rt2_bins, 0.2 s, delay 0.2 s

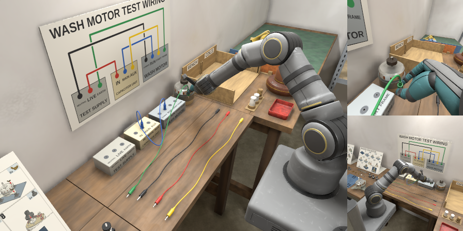R 618 -245 136, 65 -1 -76, 5 -100 5, 2, tips 12 27 104, 14 48 106, 5 37 57. Base. Camera 109 621 742, 46 -66 -60, -83 -56 0

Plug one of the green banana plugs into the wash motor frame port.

0 140 127 118 129 127 128 255 129 130 127 129 126 127 128 128 127 128 128 128
